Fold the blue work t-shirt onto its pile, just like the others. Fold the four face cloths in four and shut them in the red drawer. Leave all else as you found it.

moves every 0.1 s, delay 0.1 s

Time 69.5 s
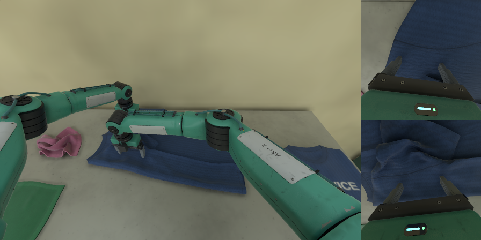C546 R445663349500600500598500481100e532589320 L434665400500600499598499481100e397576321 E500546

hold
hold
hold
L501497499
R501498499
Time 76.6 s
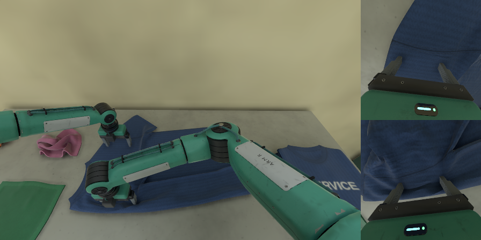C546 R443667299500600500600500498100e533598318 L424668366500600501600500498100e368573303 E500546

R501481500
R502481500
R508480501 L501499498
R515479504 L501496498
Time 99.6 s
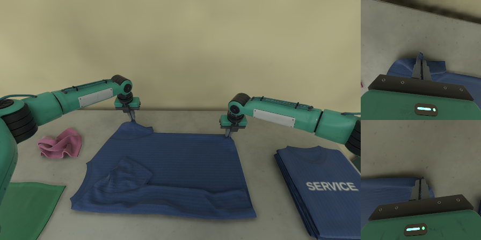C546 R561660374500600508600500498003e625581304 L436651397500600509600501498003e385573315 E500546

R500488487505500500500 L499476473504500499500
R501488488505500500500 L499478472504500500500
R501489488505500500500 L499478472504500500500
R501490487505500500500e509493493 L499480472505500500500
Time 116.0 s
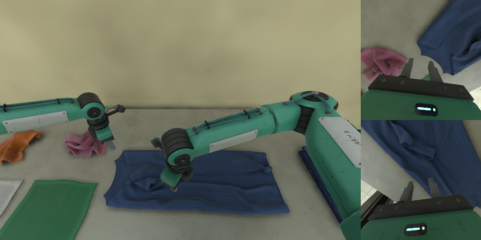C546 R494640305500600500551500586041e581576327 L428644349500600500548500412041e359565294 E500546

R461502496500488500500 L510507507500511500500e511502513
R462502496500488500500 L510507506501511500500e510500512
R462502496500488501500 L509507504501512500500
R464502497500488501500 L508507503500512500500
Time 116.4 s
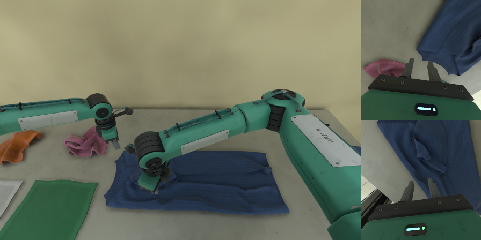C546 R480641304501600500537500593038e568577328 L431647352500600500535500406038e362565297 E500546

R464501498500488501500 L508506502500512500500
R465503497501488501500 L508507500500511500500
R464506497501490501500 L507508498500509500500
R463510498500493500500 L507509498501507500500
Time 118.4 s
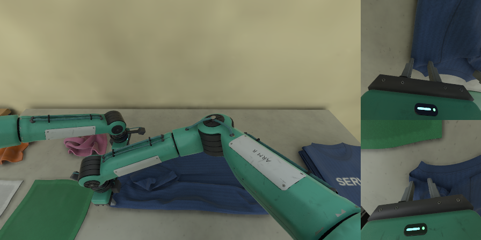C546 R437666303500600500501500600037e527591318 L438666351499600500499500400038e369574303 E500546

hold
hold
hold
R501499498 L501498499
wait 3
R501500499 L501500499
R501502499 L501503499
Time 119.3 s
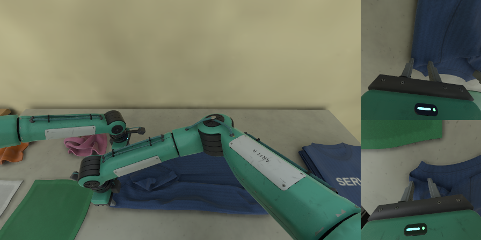C546 R437666303500600500501500600037e527591318 L438666351499600500499500400038e369574303 E500546

R501504499 L501504499
R501503499 L501504499
R501502499 L501503499
R501502499 L501502499
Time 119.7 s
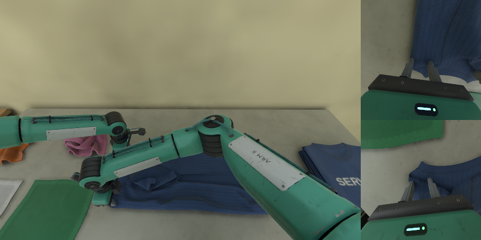C546 R437667303500600500501500600037e527592318 L438668351499600500499500400038e369575303 E500546

R501502499 L501502499
R501502499 L501502499
R501502499 L501502499
R501502499 L501502499
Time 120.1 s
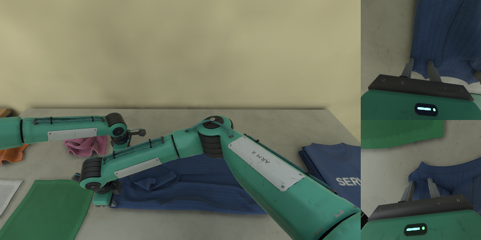C546 R437668303500600500501500600037e526592318 L438669351499600500499500400038e369575303 E500546

R501502500
R501502500
R501502500500500500494 L501502498500500500494
hold
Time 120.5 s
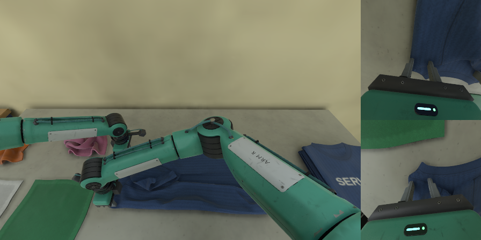C546 R437669303500600500501500600037e526593318 L438669351499600500499500400038e369576303 E500546

R501501500
L500501498500500500497
hold
L500502498
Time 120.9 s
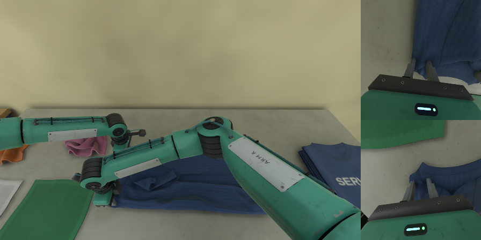C546 R437669303500600499501501600031e526593318 L438669351500600501499501400030e369576303 E500546

R501502501501500500494 L500502498499500500496
R501502502 L500502497
R502501503500500500493 L500502496499500500493
R502501503 L500502495
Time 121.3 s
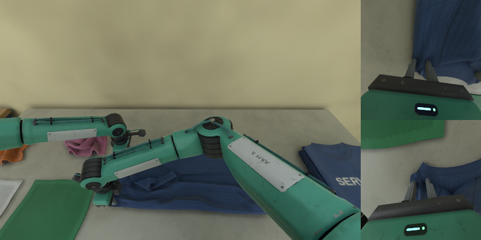C546 R437669303500600500501500600026e526593318 L438669351500600500499500400026e369576303 E500546

R501502503501500500493 L500502495500500500493
R501502503 L500502495
R501501503501500500496 L500502495500500501495
R502501504500500500500 L501502495
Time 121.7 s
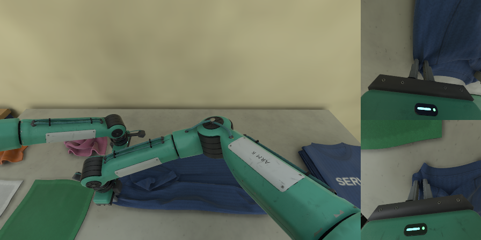C546 R437669304500600500501500600008e526593318 L438669349500600501499501400007e368576302 E500546

R502502503500500500495 L501502495499500500495
R501502502
hold
hold
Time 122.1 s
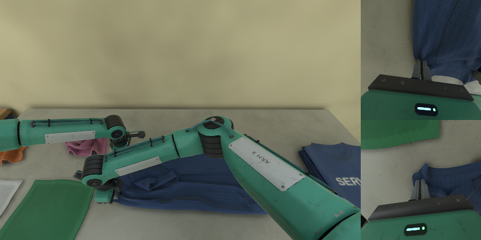C546 R437669305500600500501500600003e527593318 L438669348500600500499500400003e368576302 E500546

hold
hold
R501501500
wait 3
R507492500 L505493498500500501500
R513483499500500501500 L511483498500500502500
R517477499500500502500 L515477500500500502500
R518476498500500502500 L517475500499501502500
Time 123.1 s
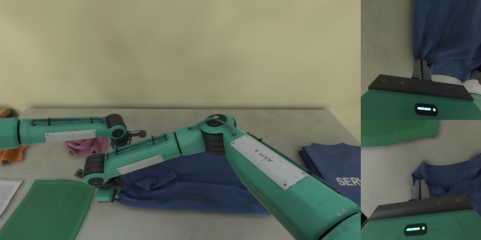C546 R440665305499600500501500600003e532590320 L441665348499600500499500400003e370574304 E500546

R518476498 L517476499499500502500
R518477498500500501500 L517476500500500502500
R519477499500500502500 L518477499500500502500
R520478499500500502500 L519477499500500502500e514489513
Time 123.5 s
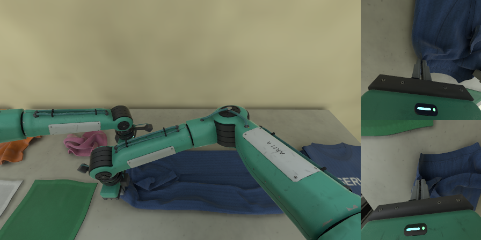C546 R447656305497600500501500600003e538587323 L447657348496600500499500400003e372571307 E500546

R521477500500500502500 L521477499500500503500
R522478499500500502500e524486508 L522477500500500503500
R523478499500500502500 L523478499500500503500
R523478499500500502500 L523478499
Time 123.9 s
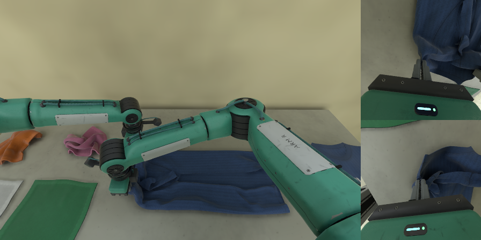C546 R456646305493600501501500600003e550580327 L456646348492600499499499400003e380566313 E500546

R523478499500500502500 L524478499500500502500
R523478499500500503500 L524478499500500502500
R524478499 L524478499500500503500
R524478499500500502500 L524478499500500503500
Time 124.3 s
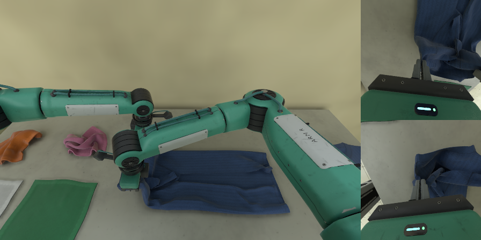C546 R464638304490599501501499600003e559577329 L464638348490599500499499400003e386563317 E500546

R523478499500500502500 L524478500
R524479499499500502500 L524478499500500502500e523486511
R525478500500501502500 L525479499500500503500
R525479500500501503500 L525478499
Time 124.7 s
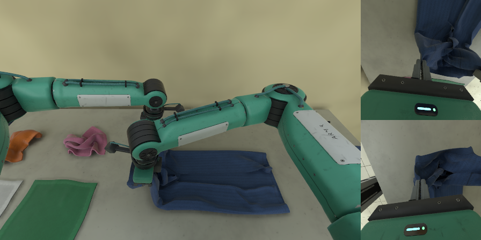C546 R475628304486599500501500600003e573572329 L475629348486599499499499400003e398557323 E500546

R525480499500500503500 L526480499500500502500
R525480499 L525479499500500502500
R524479499500500502500 L525480499500500503500
R524480499500500502500 L524481499501500503500
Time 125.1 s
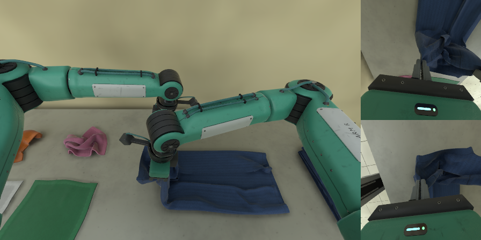C546 R485620304483599501501500600003e585568327 L485620348482598499499499400003e408553327 E500546

R525481499500500502500 L525481499
R525482499500500502500 L525481499500500502500
R524482500 L524482499500500502500e528490505
R524483499500500501500 L524483499500500502500e528490504
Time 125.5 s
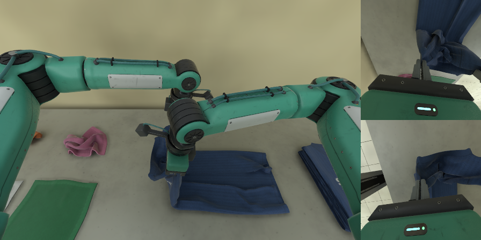C546 R494613304480598501501500600003e595566324 L494614348479598500499499400003e416550329 E500546

R524483499500500502500 L524482499e527490503
R524483499500500502500 L524483498500500502500
R524483499500500502500 L524483498
R524484499 L524484499501500502500
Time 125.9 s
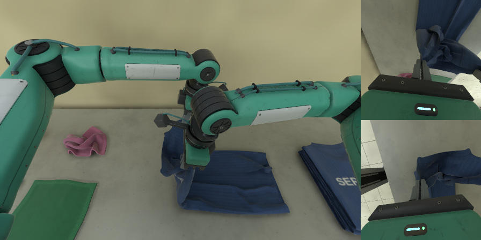C546 R505605304477597501501500600003e610562318 L506606348476597499499499400003e430544330 E500546

R523485499500500502500e530493483 L524484499
R521486499 L522486499500500502500
R514490499 L513491499
L504496499
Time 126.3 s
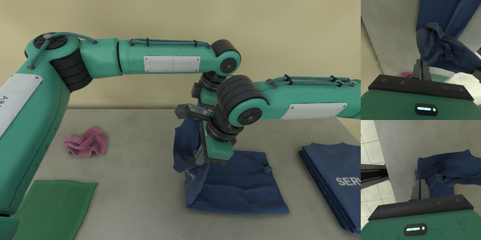C546 R514600304474597501501500600003e619559312 L514600348474597500499499400003e438542330 E500546

hold
hold
hold
hold
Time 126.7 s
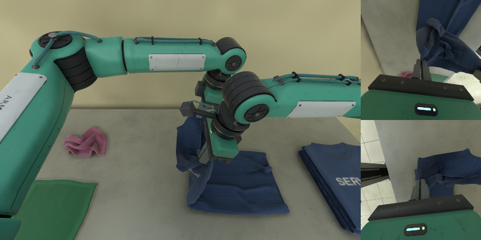C546 R515599304475597501501500600003e620559311 L516599348473596500499499400003e440542330 E500546

L500499498
R498500499
hold
hold
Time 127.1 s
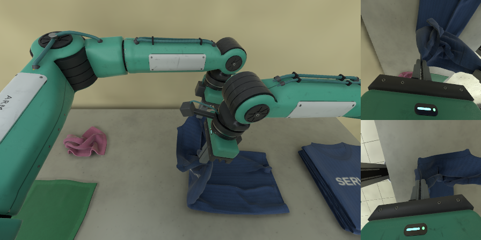C546 R515599304474597501501500600003e620559311 L516599347473596500499499400003e439542330 E500546

R499499498
hold
hold
hold
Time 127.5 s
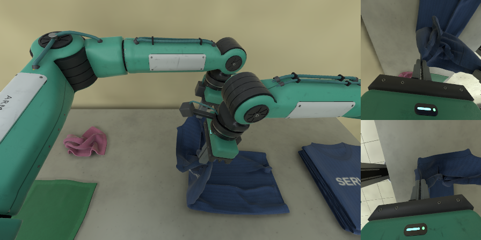C546 R515599304474597501501500600003e620559311 L516599347473596500499499400003e439542330 E500546

hold
hold
hold
hold
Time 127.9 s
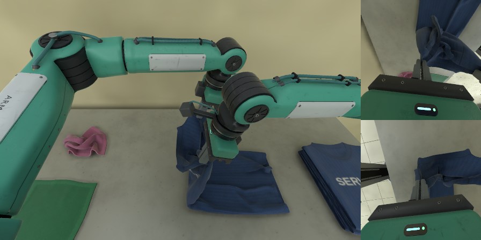C546 R515599304474597501501500600003e620559311 L516599347473596500499499400003e439542330 E500546

R498499499 L498499499
R497499499 L497499499 B500499500
R496499499 L496499499 B500497500
R495499499 L495499498 B500496500
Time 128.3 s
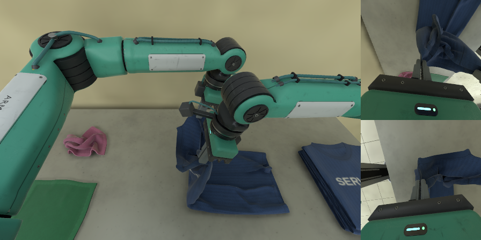C546 R515599304474597501501500600003e620559312 L515599348473596500499499400003e439542330 E500546

R495499499 L495499498 B500495500
R494499499 L494499499 B500494500
R492499499 L492499499 B500493500
R491499499 L491499499 B500492500
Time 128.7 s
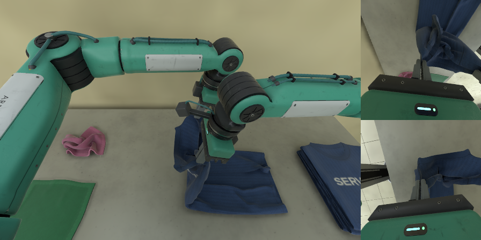C546 R513599304474597501501500600003e617559313 L513599347473596500499499400003e437542330 E500546

R490499499 L490499499 B500491500
R489500499 L489499499 B500490500
R488500498 L488499499 B500489500
R487499498 L487499499e489497499 B500488500
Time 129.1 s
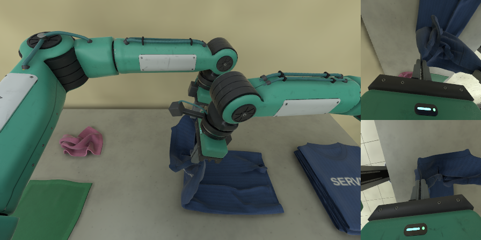C546 R509599304475597501501500600003e614559315 L510599347473596500499499400003e434542330 E500546

R487499499 L487499499 B500488500
R486499499 L486498499 B500487500
R485499499 L485499499 B500486500
R484499499 L484499499 B500485501
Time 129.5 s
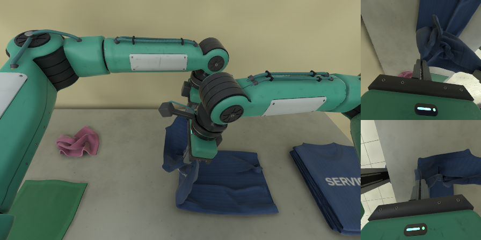C546 R503599304475597501501500600003e607558320 L504600348474596500499499400003e428541329 E500546

R485499499 L484499499 B500485501
R484499498 L484499498 B500484500
R483499498500500501500 L483499499 B500483500
R483499499 L483499499 B500483500
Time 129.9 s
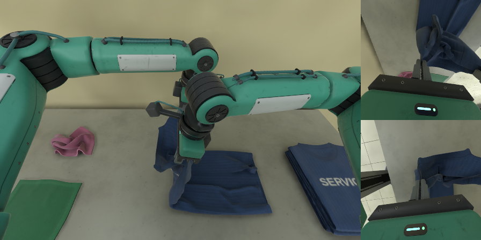C546 R497599304475597500501500600003e600558323 L497600347474596500499499400003e422542328 E500546

R483499499 L483499499 B500483500
R482499499 L482499499 B500482500
R481499499e483497506 L482499499 B500482500
R482500498e481496505 L482499499 B500482500
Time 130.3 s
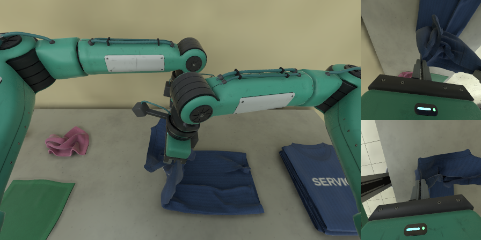C546 R489599304474597500501500600003e593557325 L490600348474596500499499400003e415542327 E500546

R483500499 L483499498e485498495 B500482500
R482499499 L481499499 B500482500
R482498499 L483498499 B500483500
R482499499 L483499499 B500483500
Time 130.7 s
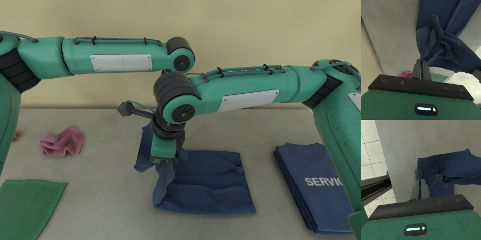C546 R482598304474597500501500600003e585556328 L482599348474596500499499400003e408541325 E500546

R483500499 L483499499 B500482500
R483499498 L483499499 B500483500
R485499498 L484499499 B500483500
R484499499 L484499499 B500484500
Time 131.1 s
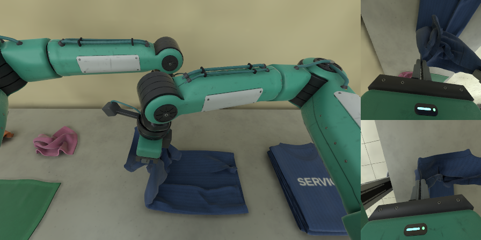C546 R476599304474597500501500600003e578556329 L476599348474596500499499400003e402541323 E500546

R484499499 L484499499 B500484500
R485499499 L486499499 B500485500
R486499498 L486499499 B500485500
R488499499 L487499499 B500486501
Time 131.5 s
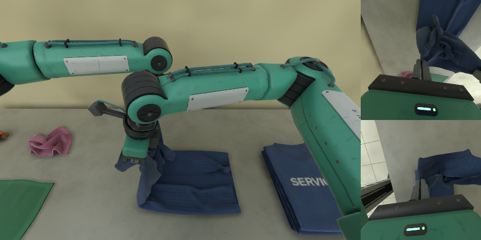C546 R468599304474597500501500600003e571556330 L469599348474596500499499400003e396542320 E500546

R488499499 L488499499 B500487500
R489499499 L489499499e491498495 B500488500
R489499499 L489499499 B500489500
R490499499 L490498499 B500490500
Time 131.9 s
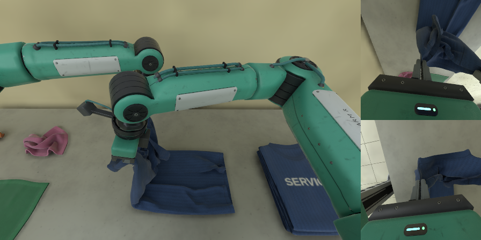C546 R463598304474597500501500600003e566555330 L464599348474596500499499400003e391541318 E500546

R491500499 L492499499 B500491500
R493500498 L493499499 B500492500
R494499499 L493499499 B500493500
R495499499 L495499498 B500494500
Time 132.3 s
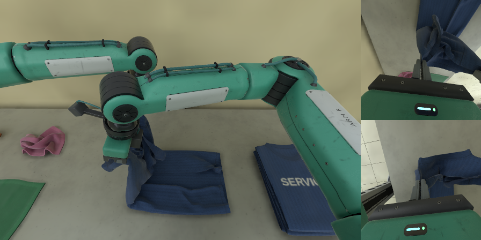C546 R460599304474597500501500600003e562555330 L460599348474596500499499400003e388542317 E500546

R496499499 L496499498 B500494500
R497499498 L497499499 B500495500
R498499499 L498498499
B500499500
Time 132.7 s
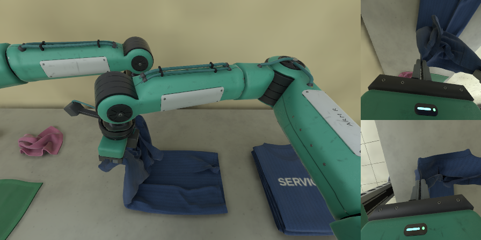C546 R458599304474597500501500600003e560555330 L458599348474596500499499400003e386542316 E500546

L499499499
hold
hold
hold
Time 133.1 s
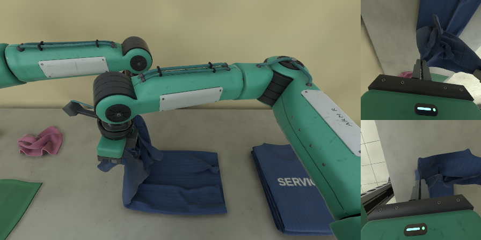C546 R457599305474597500501500600003e560555330 L458599348474596500499499400003e386542316 E500546

hold
hold
hold
hold
hold
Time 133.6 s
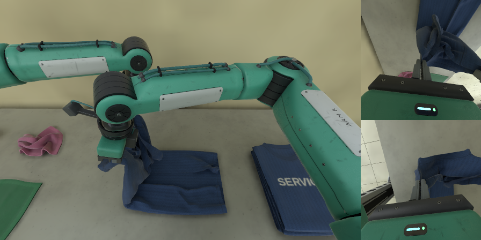C546 R457599305474597500501500600003e560555330 L458599348474596500499499400003e386542316 E500546

R510505498500500501500 L509505499500500501500
R518511498500500503500 L518510499500500503500
R523514498500500504500 L524514500500500504500
R524514499500500504500 L524513500501500503500
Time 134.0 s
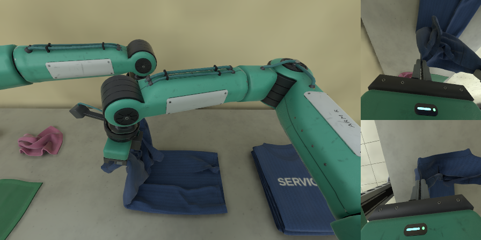C546 R462602304472596500501500600003e568559330 L462602348471596499499499400003e393543320 E500546

R522515498500500503500 L522514499501500503500
R521515497500500503500 L521514499501500503500
R521515497500500503500 L521515499500500503500
R522516498500500503500 L522515499500500503500
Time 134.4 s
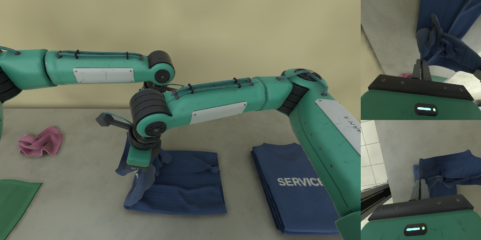C546 R469607304467594500501500600003e576564329 L470608348467594500499500400003e400545323 E500546

R522516499500500503500 L522515499501500503500e527506510
R522516499500500503500 L522515499501500503500e527505509
R522516498500500503500 L522516499500500503500
R522517498500500503500 L522517499500500503500
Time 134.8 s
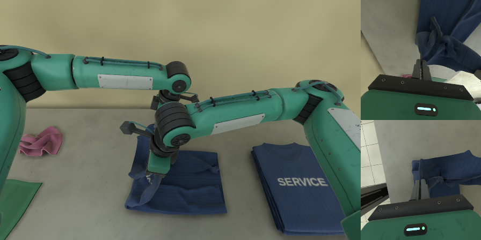C546 R479615304462593500501500600003e591572325 L480615348462593500499500400003e413549328 E500546

R522518499500500503500 L522518498500500503500
R522518500500500503500 L521518498501500503500
R522518499500500503500 L521518499501500503500
R522518499500500503500e532510483 L521518499500500503500
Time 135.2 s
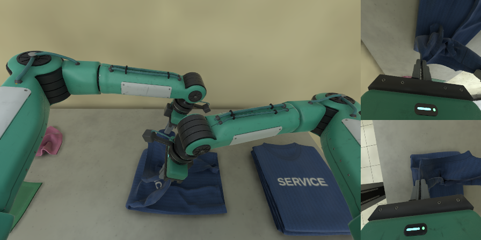C546 R488623304458591500501500600003e604578319 L489623348458591500499500400003e425554330 E500546

R521519499500500503500 L522518498500500503500
R521519499500500503500 L521519498500501503500
R521519498500500503500 L521519499501501503500
R521519498501500503500 L520519499501500503500
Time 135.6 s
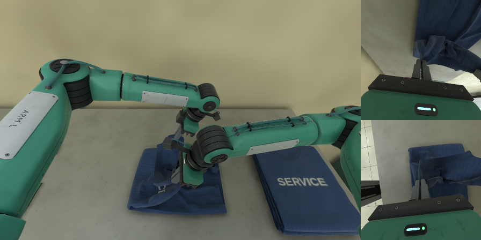C546 R497631304454589500501500600003e616583311 L498631348454589500499500400003e437559331 E500546

R520519499501500503500 L521518499500500503500
R520519499500500503500 L520519498500500503500e532513498
R520520499500500503500 L520520499500500503500e530512496
R520520499500501503500 L520520499501500502500
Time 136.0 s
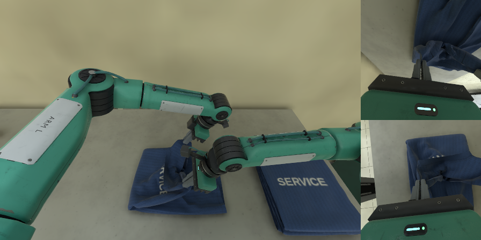C546 R506639303450586500501500600003e627586301 L506639348449586500499500400003e449564330 E500546

R520520499500501503500 L520519498501500502500
R519520499500500503500 L519519498500500502500
R517517499500500503500 L517517499500500503500
R515516499500500502500 L515516499500500503500
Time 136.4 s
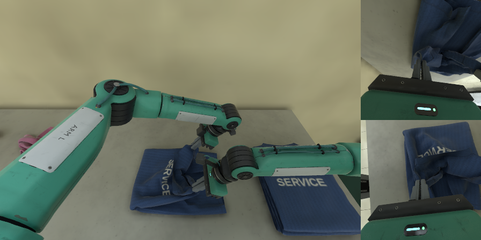C546 R514649304446584501501500600003e636589291 L515649348446584500499500400003e461572328 E500546

R514515499500500502500 L514514499
R513514499 L513513499501501501500
R511512499500500501500 L511513499
R510512499 L511512499500500501500
